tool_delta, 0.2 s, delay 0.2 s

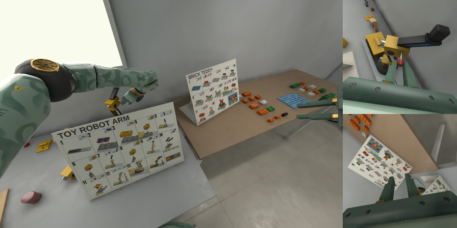R 440 268 273, -37 72 59, -22 55 -81, 27. L -247 380 465, -73 66 17, 24 1 97, 17. Base. Head 3 46. Camera 569, 0 72 70, 100 0 0

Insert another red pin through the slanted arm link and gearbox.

R500500500 L510499510500500500499 B500500500
